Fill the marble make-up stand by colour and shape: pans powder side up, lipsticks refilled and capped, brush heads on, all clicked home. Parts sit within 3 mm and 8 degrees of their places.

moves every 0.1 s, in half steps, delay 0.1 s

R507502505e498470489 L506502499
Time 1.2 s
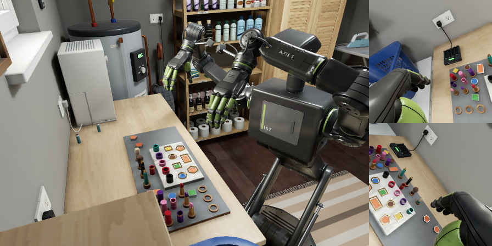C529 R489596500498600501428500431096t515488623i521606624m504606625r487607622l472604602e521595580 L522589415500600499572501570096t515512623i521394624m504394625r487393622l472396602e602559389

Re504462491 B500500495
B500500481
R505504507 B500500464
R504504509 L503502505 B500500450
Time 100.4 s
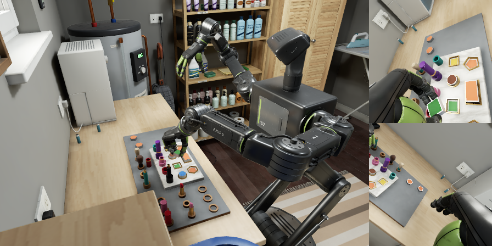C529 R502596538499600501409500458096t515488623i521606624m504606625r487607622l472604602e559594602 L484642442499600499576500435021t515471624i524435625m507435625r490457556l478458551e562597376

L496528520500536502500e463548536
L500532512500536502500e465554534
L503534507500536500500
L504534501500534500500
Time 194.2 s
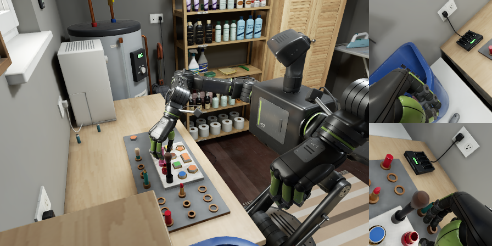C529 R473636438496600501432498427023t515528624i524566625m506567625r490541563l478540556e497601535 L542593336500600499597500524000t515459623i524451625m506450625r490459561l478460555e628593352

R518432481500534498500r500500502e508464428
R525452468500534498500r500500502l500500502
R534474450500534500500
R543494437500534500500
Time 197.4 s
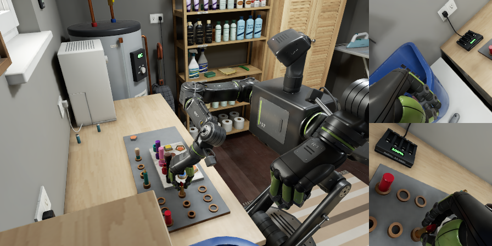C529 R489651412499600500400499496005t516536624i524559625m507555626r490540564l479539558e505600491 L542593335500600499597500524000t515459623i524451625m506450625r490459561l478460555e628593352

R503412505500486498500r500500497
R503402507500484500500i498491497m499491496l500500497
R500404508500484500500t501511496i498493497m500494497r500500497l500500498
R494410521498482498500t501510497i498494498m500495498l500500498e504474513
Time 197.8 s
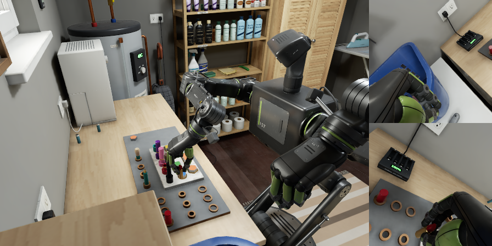C529 R489632412499600500401499486004t516537624i524558625m506554625r490540561l479539555e507590494 L542593336500600499597500524000t515459623i524451625m506450625r490459561l478460555e628593352

R482418539498480498500r500500497l500501498
R468438561500480500500l500501498
R460464578500480500500
R455488585498480500500i499493498r499501498l500501499
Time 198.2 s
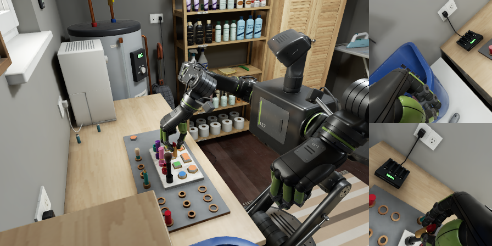C529 R483616421499600501404499472005t516536624i524559625m506554625r491540558l479540552e505583504 L542593335500600499597500524000t515459623i524451625m506450625r490459561l478460555e628593352

R455510583500480500500e472534570
R465542567500480500500t500512496l500501499e475546556
R479570547500480500500r500502499l500501499e476562538
R491590525500482500500e480566521
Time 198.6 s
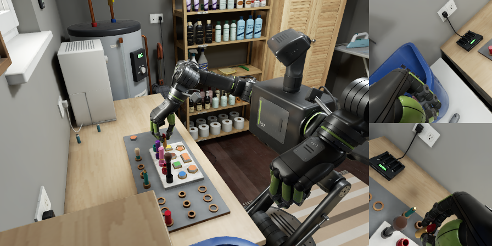C529 R474621437499600500410499457005t515536624i524558625m506554625r490541557l478541551e500587524 L542593336500600499597500524000t515459623i524451625m506450625r490459561l478460555e628593352

R500590508500484500500
R504570503500490500500
R504548503500494500500
R506524503
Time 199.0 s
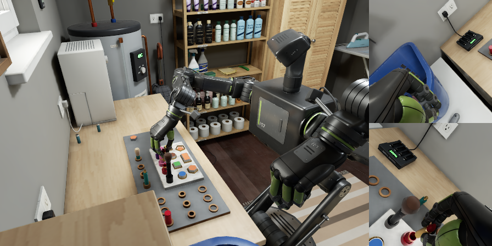C529 R473638439499600500415499448005t515536624i524558625m506554625r490543556l478542551e497597531 L542593335500600499597500524000t515459623i524451625m506450625r490459561l478460555e628593352

R506508503t501513496i498492497m500494497
hold
Rt501514495
hold
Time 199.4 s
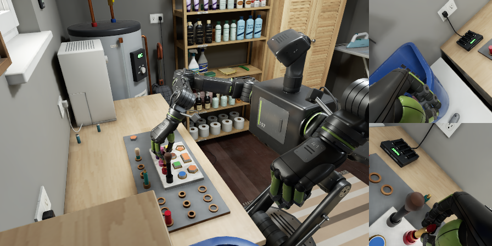C529 R473640439499600500415499447005t515536624i524558625m507554625r490543556l478542551e497599531 L542593336500600499597500524000t515459623i524451625m506450625r490459561l478460555e628593352

Rm499493497
R504504503t501515495
R503510505498500502500i498491497
R503518507t502515495
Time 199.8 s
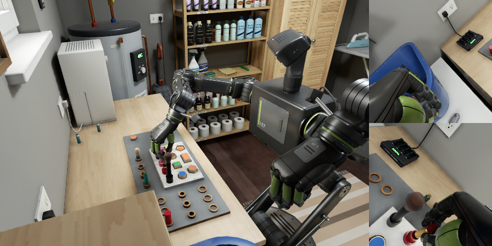C529 R473640439499600500415499447004t515537624i524558625m506554625r490543556l478542551e497599531 L542593336500600499597500524000t515459623i524451625m506450625r490459561l478460555e628593352

R503520507498500502500
R503522505
R504528503
R504524503t501510497i499493498m500495498
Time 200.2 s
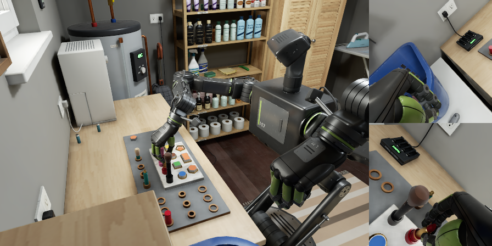C529 R473645439498600499415497447004t515537624i524558625m506554625r490543556l478542551e496602533 L542593336500600499597500524000t515459623i524451625m506450625r490459561l478460555e628593352

R504510503
hold
Rt501513496i498493497m500494497
Rt501514495i498492497
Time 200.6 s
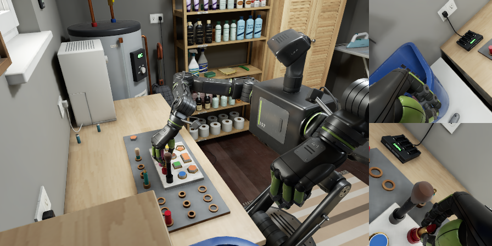C529 R473647439497600498415497447005t515536624i524558626m506554626r490543556l478542551e496603533 L542593336500600499597500524000t515459623i524451625m506450625r490459561l478460555e628593352

R504508503t502516494i498491496m499493496
R504514503
R506518503
R504522503m500494497
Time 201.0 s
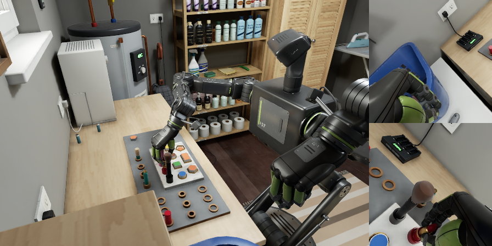C529 R473647439497600498415497447004t515537624i524557625m505554625r490543556l478542551e496604533 L542593336500600499597500524000t515459623i524451625m506450625r490459561l478460555e628593352

R504524503
hold
R503522505i498493498m500493497
hold
